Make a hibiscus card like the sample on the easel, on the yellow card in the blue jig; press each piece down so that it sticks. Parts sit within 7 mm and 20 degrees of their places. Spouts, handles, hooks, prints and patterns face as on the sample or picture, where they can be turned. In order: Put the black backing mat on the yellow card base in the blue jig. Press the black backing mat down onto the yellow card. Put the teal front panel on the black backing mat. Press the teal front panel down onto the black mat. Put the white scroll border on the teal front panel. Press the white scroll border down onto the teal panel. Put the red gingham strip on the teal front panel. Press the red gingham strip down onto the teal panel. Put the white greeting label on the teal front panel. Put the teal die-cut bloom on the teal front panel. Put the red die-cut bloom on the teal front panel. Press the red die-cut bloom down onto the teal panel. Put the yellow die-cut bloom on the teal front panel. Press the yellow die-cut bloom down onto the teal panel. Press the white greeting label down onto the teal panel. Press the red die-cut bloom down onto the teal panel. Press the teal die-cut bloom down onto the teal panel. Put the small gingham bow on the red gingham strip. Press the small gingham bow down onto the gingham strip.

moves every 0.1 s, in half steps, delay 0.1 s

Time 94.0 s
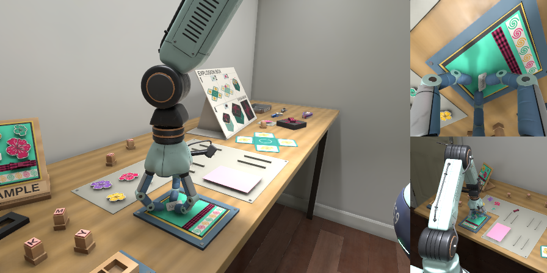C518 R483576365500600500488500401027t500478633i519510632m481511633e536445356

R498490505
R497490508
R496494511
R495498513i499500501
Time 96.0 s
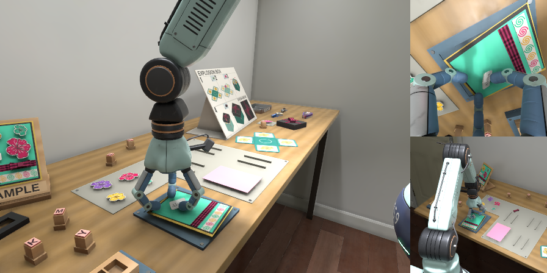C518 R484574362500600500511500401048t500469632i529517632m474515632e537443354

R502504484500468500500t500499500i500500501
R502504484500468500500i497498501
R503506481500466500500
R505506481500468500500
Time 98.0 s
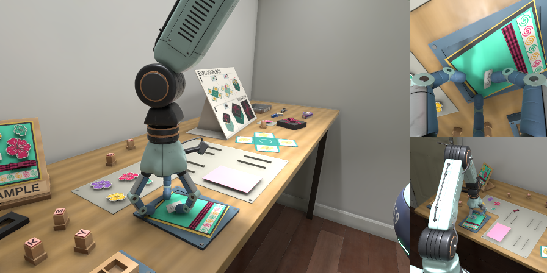C518 R481576365500600500506500400048t500468632i527516633m472516633e535446356

R496500511500516500500
R498500505
hold
R500500500500500500500i501500500
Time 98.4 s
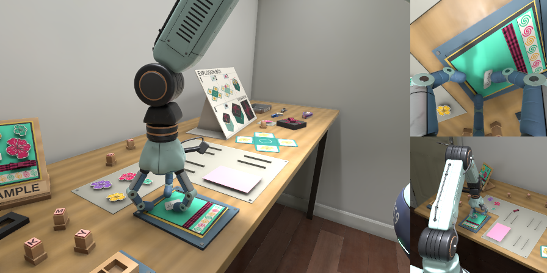C518 R480576366500600500499500400048t500468632i527516633m472516633e535446356

hold
Ri501501500
R503500501500504500500
R503502501500506500500
R503502501500506500500
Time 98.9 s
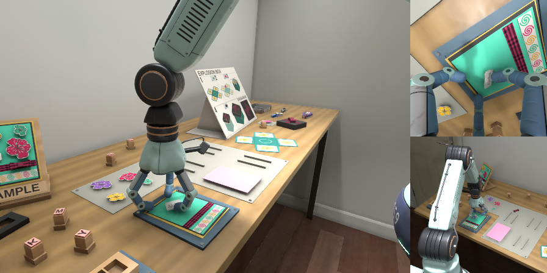C518 R481576366500600500496500400048t500468632i528516632m472516633e535446357

R503502501500506500500
R501502502500504500500
R501502502500504500500
Ri499500500
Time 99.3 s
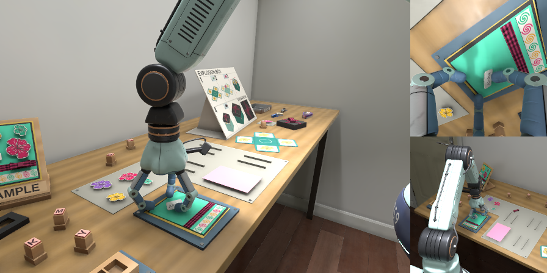C518 R481576367500600499493499400048t500468632i528516632m473516632e536446357

hold
hold
Ri500499500
hold
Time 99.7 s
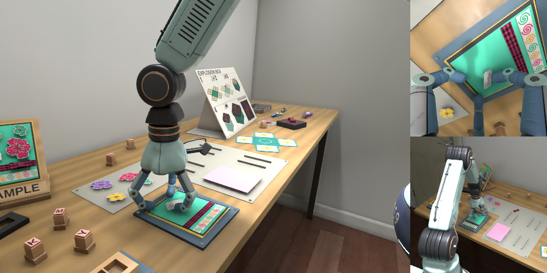C518 R481576367500600500492500400048t500468632i528516632m472516633e536446357

hold
R500500500500502500500
R500502500500504500500
R498502501500506500500
R498500501500506500500
R500500500500504500500
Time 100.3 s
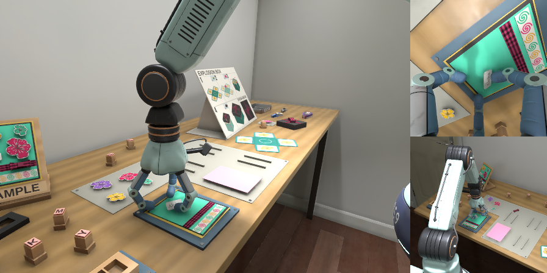C518 R481576367500600500489500401048t500468632i528515632m472516633e535446357

R500500500500504500500
hold
hold
R502502499500502500500i500501500
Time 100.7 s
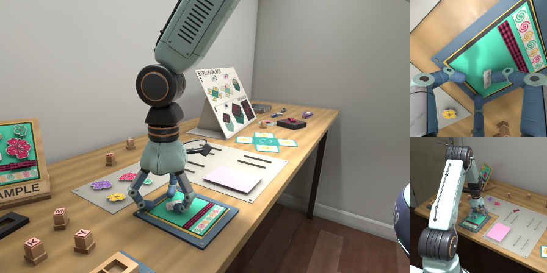C518 R481576367500600500487500401048t500468632i528515632m472516633e535446357

R502502499500506500500
R502502499
R503502497500502500500
R502502495500502500500
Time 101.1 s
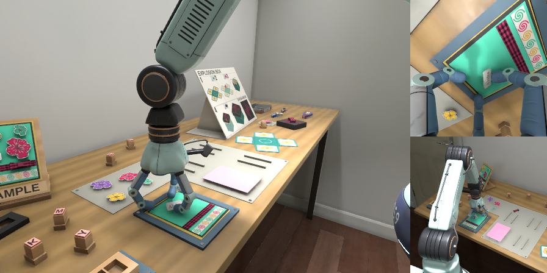C518 R481576366500600500484500401048t500468632i528516632m472516632e535446357

R502500495
R502500495
hold
hold
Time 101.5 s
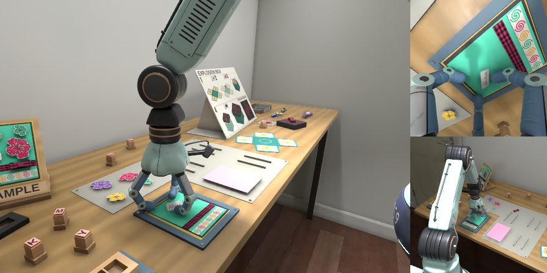C518 R482576365500600500483500401048t500468632i528516632m472516632e536446356

hold
R502496499
R502492499m500501500
R500490500
R497492503
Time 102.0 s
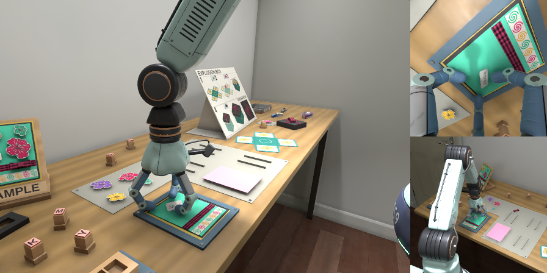C518 R482575365500600500483500401048t500468632i528516632m472516633e536445356

R495496509
R495500513
R497502512
R495500509
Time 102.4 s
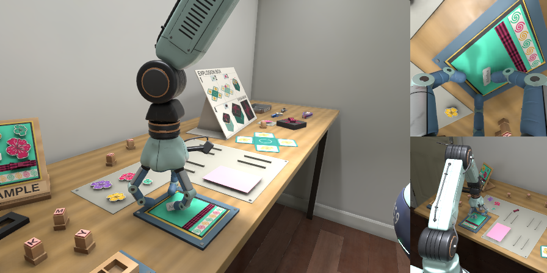C518 R481575367500600500483500401048t500468632i528516632m472516633e536446357

R496500506
R497500508
R497500508
R498500505
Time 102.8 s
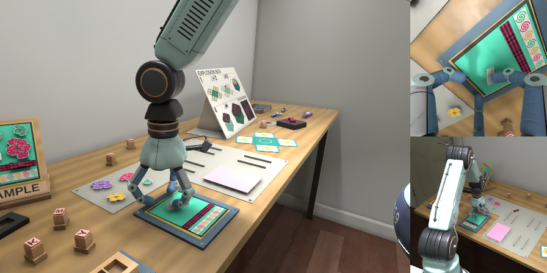C518 R480575369500600500483500401049t500468632i528517632m472516633e536446358

R499500503i500499500
hold
hold
hold
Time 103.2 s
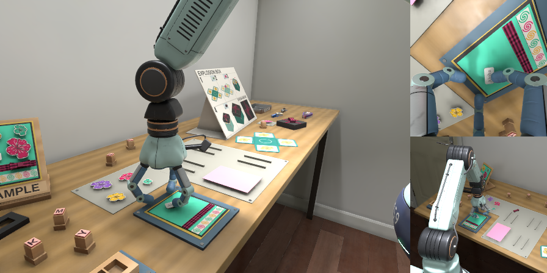C518 R480575369500600500483500401049t500468632i528516632m472516633e536446358

R500494500t500507500i493497500m506496500
R500490500t500501501i498499500m501499500
R505492496500496500500t500501500i498499499m502499499
R509496490500492500500t500506500i496498500m504497500
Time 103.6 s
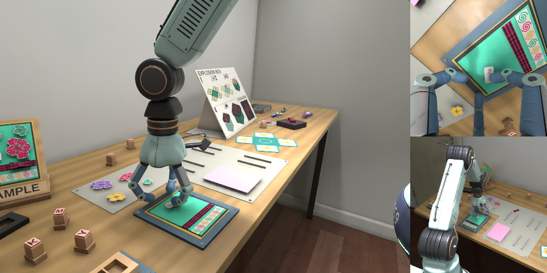C518 R480573369500600500483500401042t500471633i525514632m475515633e537445358

R510498489501492502500t500508499m504497500
R510500489501492502500t500506500
R510500489500490500500t500503500i496498500m504498500
R507500490500492500500t500499499i499499499m502499499
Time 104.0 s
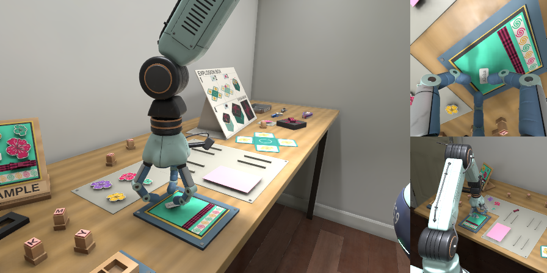C518 R483573367499600500491500400031t500477633i521512632m479512632e538443357

R504500494500496500500t500501500i498498500m503499500
R503500497t500499499i499499499m502499499
Rt500501501i499499501m501499501
Rt500501500i499499500m501499500
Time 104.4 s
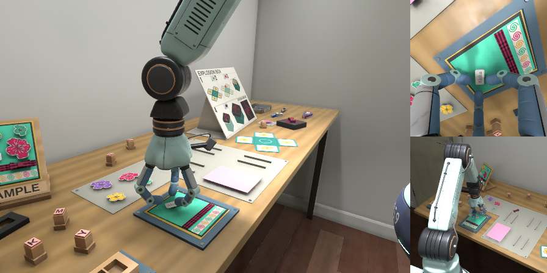C518 R483573366499600500493500400028t500478632i519511632m481511632e538443356

Rt500500501i500500501m500500501
R500508500500498500500t500501500
R500518500
R500520500502498499500
R500518500
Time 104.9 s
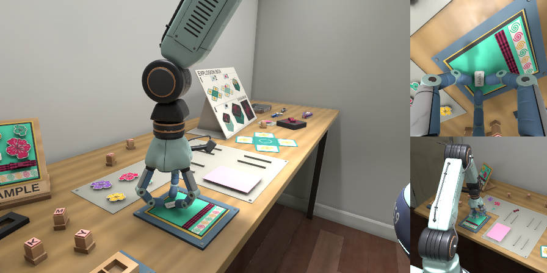C518 R483575366499600500494500400027t500479632i519511633m481511633e536445356

R500510500500500500500
hold
hold
R500502500t500504500i496498500m504498500
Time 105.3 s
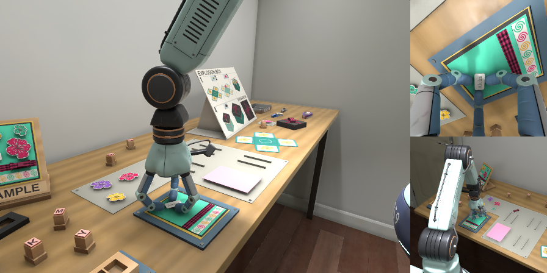C518 R483577366499600500494500400027t500479632i519511632m482511632e536445356

R500500500
Rt500504500m504498500
R500498500t500499500i499500500m500499500
Rt500499500i499500499m501500499
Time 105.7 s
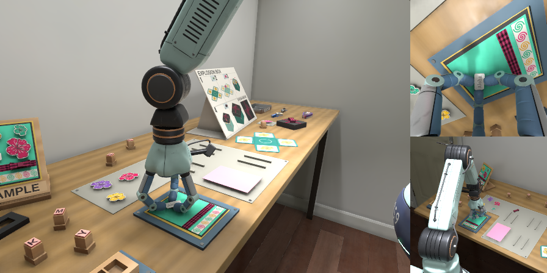C518 R483576366499600500494500400020t500483632i516509633m485509633e536445356

Rt500500499i498499499m502499499
Rt500501500
Rt500501500
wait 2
R502500499500490500500
R503500497500482500500
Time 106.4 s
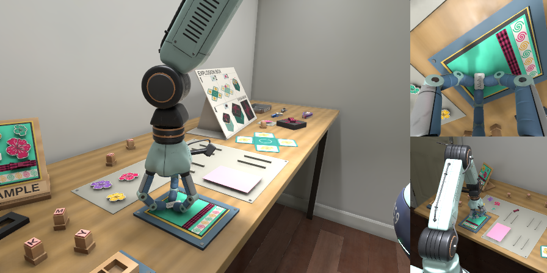C518 R483576366499600500495500400019t500483632i515509632m485509632e536445356

R504500494500480500500
R505500491500478500500
R507494490500478500500
R507490490500480500500t500501500
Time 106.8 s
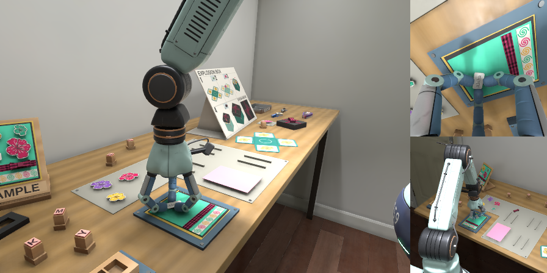C518 R484576364499600501511501401019t500482632i514509632m485508632e537444355

R505492491
hold
hold
hold
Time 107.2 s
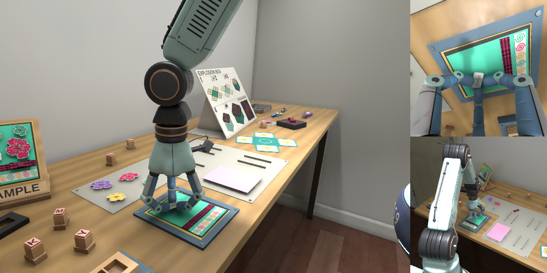C518 R485575363499600501518501402017t500483632i514509632m486508632e537443355

R501500497
R504500494
R504500494
hold
hold
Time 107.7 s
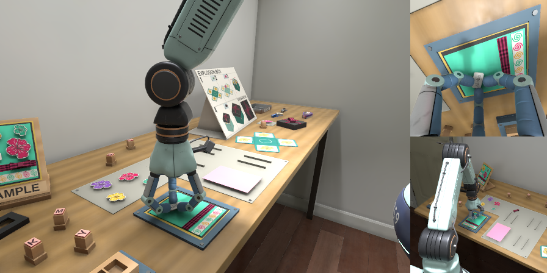C518 R485575362499600501517501402017t500483632i514509632m486508632e537443354

hold
R503498492500484500500
R508496483500470500500
R511496480500466500500
R513500481500466500500
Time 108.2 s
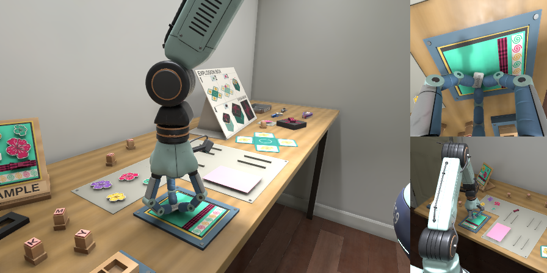C518 R486574360499600501531501405017t500483632i514509632m486508632e538441353

R512502482500464500500
R512502482499466498500
R509502485499472498500
R506504489500480500500
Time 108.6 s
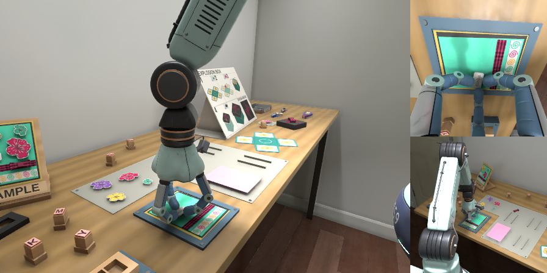C518 R489575356500600500554500416017t500483632i514509632m486508632e538440351

hold
R501504497500496500500
hold
hold
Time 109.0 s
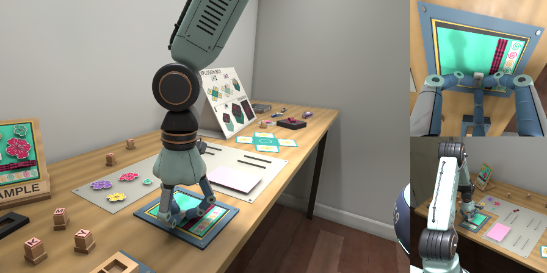C518 R489575354500600500560501420017t500483632i514509632m486508632e538441350

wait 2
Rt500497500i502501500m497501500
Rt500495500i505502501m495503501
Rt500494500i505503501m494503501
Ri504502501
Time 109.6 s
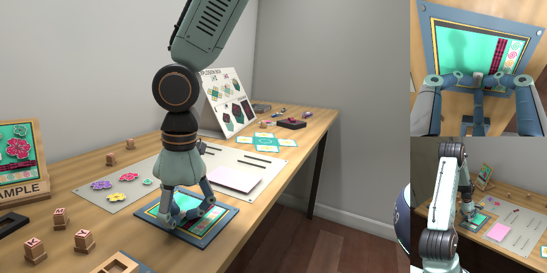C518 R489575354500600500560500420023t500481632i517510632m483509632e538441350

Rt500495501
Rt500498501m499501500
hold
Rt500501500
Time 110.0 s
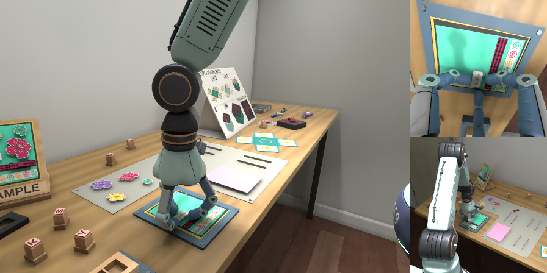C518 R489575354500600500560501420030t500477632i520511633m480512633e538441350

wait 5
R497500503t500497500i503502500m497501500
R495500504
hold
R498496501m499501500
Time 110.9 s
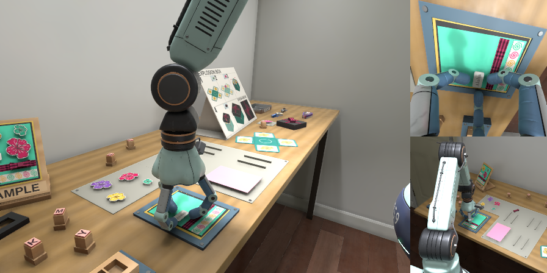C518 R489575355500600500560500420035t500474633i522513633m478512633e538441351

R500488500
R500482500
R500488500
R500496500
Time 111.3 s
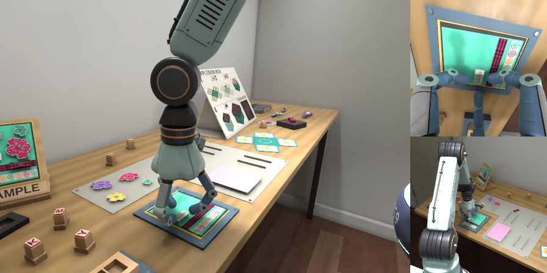C518 R489573355499600500560501420036t500474632i522513633m478513633e539439351

hold
hold
R492500512500510500500t500501500i499499500m501500500
R482500528498520501500t500502500i498499499m502499499
R469500549498524501500t500501500i499500500m501500500
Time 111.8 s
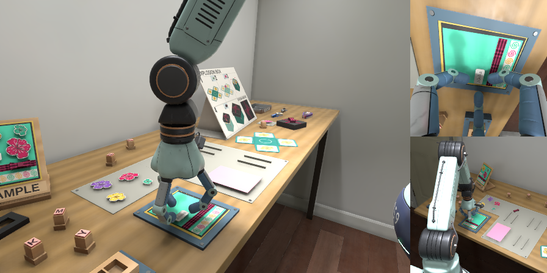C518 R487572357499600500556500417035t500474632i522513633m478513633e539440352

R460500563500524500500t500502500i498499499m502499499
R453500571500524500500
R449500577500524500500
R450500579500524500500m501499500
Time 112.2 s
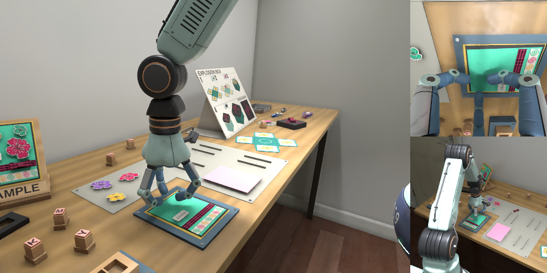C518 R479572371500600499540500408031t500476632i520512632m480512632e536447360

R450500579500524500500i499499500m501499500
R453500573503524501500
R458500564503524501500i500500501m500500501
R469500549501524502500
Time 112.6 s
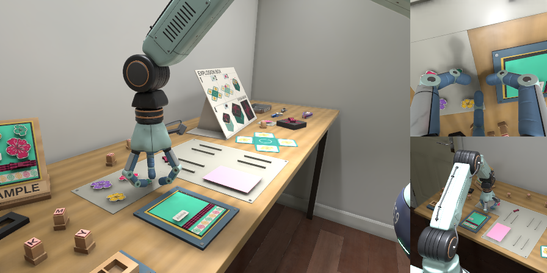C518 R468572387500600500523500403030t500477632i519511632m480511632e533457367

R480500533500522500500
R489500516500514500500
R495500504
hold
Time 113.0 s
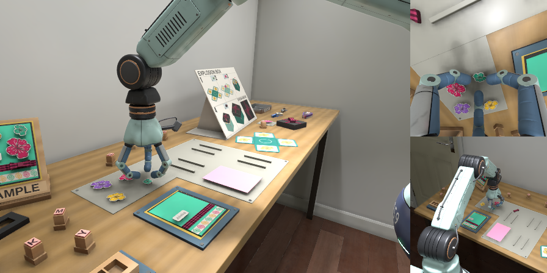C518 R465572393500600499510499400030t500477632i520512633m480512633e532460369

hold
R503514501
R505526502503502501500
R504530500
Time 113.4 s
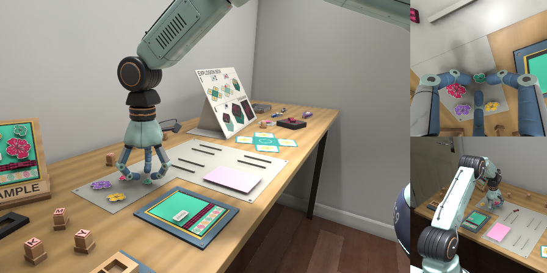C518 R465575394500600500509500400030t500477632i520512633m480512633e531461369

R500524500
R500514500
hold
hold
R500502500t500505500i496498500m504497500
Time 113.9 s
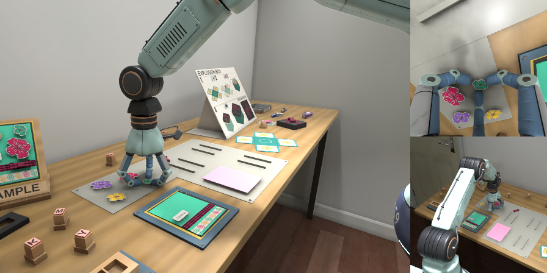C518 R465578393499600501509501400030t500477632i520511632m480512632e531463369

R501500502
hold
Rt500499500i500499500m501500500
Rt500499499i499499499m501500499
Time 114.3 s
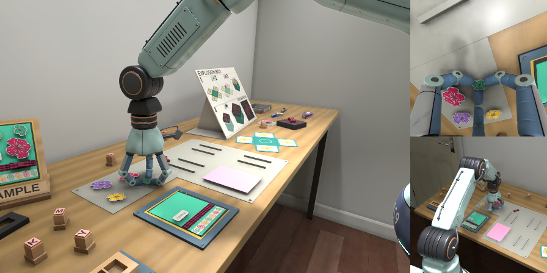C518 R465578394499600501509501400022t500481632i517510632m483509632e531463369

Rt500500499m502499499
Ri498499499
Rt500501500
hold
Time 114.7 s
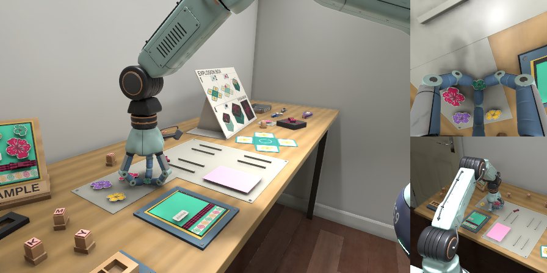C518 R465578394499600501509501400022t500481632i516509632m484509632e531463369

hold
R499490498
R500480500
R500470500i499500500
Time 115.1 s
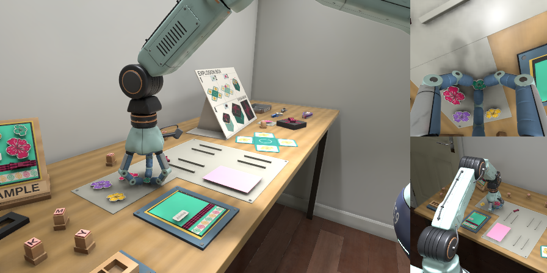C518 R465576394499600501509501400021t500481632i516509632m484509632e531461369

R500468500
R500478500
hold
hold
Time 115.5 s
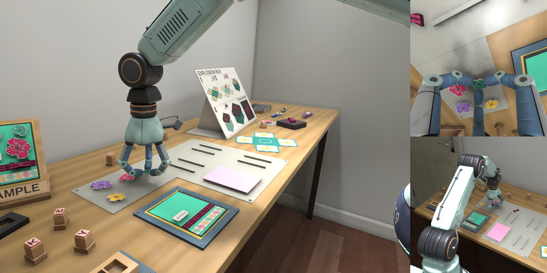C518 R465571394499600501509501400021t500481632i516509632m484509632e532459369

R500500500
R502500499500502500500
R503500497499516498500
R507500495499530498500
R508500492500534500500
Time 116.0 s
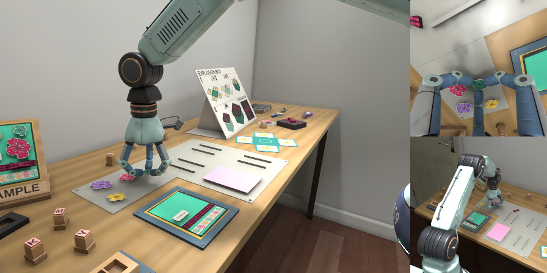C518 R465571393500600500501500400021t500481632i516509632m484509632e533458369

R508500492500536500500
R508500494500536500500
R508500494500534500500
R508500494500534500500m501500500
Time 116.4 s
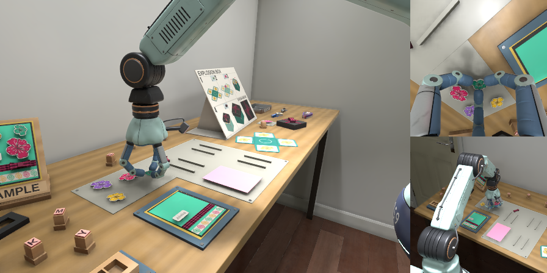C518 R467571392500600500475500403021t500481632i516509632m484509632e533456368

R509500492500536500500
R511500491500536500500
R513500490500534500500t500501500
R516500486500536500500
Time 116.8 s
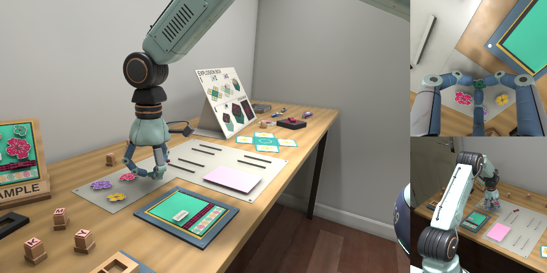C518 R470571390500600500450500414022t500481632i516509632m484509632e534454367

R518500486499536498500
R516498486500534500500i498499499
R518500486500534500500
R518500486500536500500
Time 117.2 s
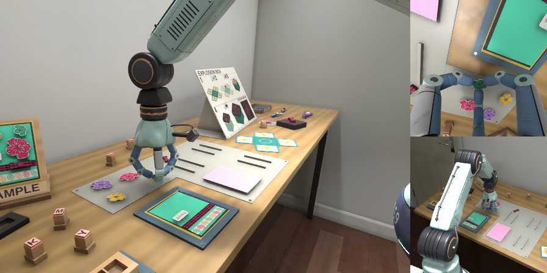C518 R473571387500600500429500430021t500481632i516509632m484509632e536451366

R516500486500536500500m502499499
R518500486499536498500
R518500486499534498500
R516500486500534500500
